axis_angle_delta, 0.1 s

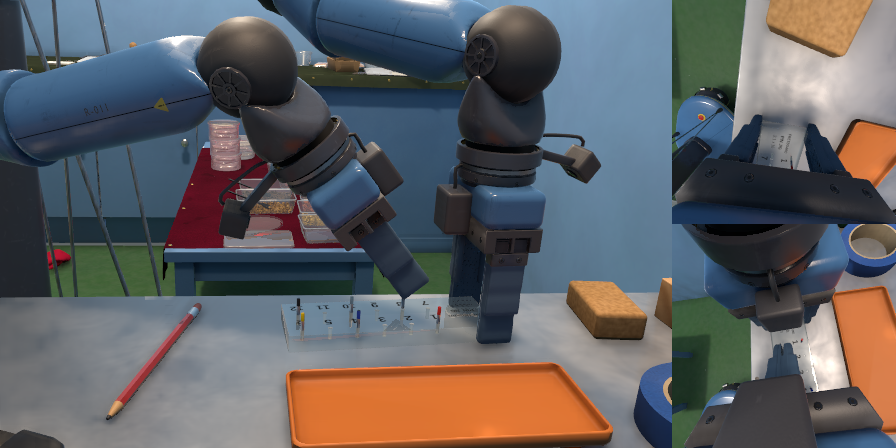R 600 -21 47, 45 43 -79, 69 -72 0, 2. L 655 19 15, 0 0 -100, 69 -72 0, 60. Camera 835 -508 276, -51 80 -32, 83 55 4

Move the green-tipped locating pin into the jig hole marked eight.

right position: 0.0 0.0 -0.4; gripper: 0.0
left position: 0.0 0.0 -0.3; rotation: -0.59 0.25 0.77 0.1; gripper: 5.0
